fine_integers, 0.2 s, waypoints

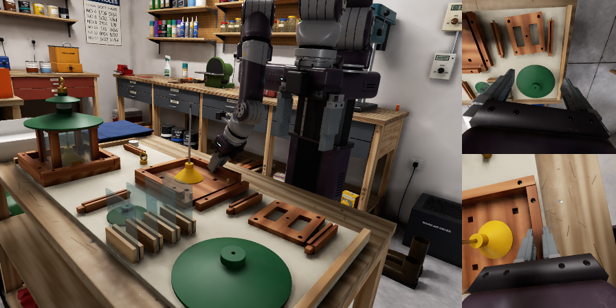R 316 -31 850, 11 -51 -85, -98 -22 0, 19. L 382 346 1047, 0 0 -100, 0 100 0, 94. Base. Camera 810 690 1175, -58 -75 -31, -80 59 7
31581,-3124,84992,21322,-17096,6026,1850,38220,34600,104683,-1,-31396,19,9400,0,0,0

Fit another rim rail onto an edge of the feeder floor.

31590,-3139,84928,21313,-17087,6021,3295,38211,34599,104690,-1,-31388,11,9400,8,9,-2
